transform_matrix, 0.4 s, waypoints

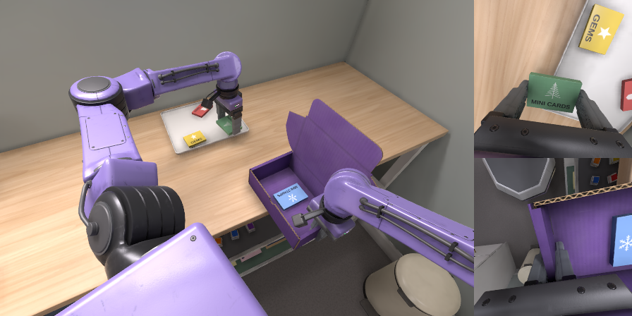R 410 116 884, 0 0 -100, 16 99 0, 13. L 442 559 936, 0 0 -100, 1 100 0, 79. Base. Head 53 50. Camera 97 61 1475, 39 51 -77, 79 -61 0
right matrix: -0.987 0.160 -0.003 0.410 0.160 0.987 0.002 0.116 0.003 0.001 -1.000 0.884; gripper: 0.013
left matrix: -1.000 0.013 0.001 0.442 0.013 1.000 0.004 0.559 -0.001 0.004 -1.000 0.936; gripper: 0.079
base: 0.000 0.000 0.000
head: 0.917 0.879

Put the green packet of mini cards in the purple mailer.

right matrix: -0.987 0.160 -0.007 0.410 0.160 0.987 0.000 0.116 0.007 -0.001 -1.000 0.884; gripper: 0.000
left matrix: -0.995 0.096 -0.001 0.430 0.096 0.995 -0.001 0.381 0.001 -0.001 -1.000 0.980; gripper: 0.074
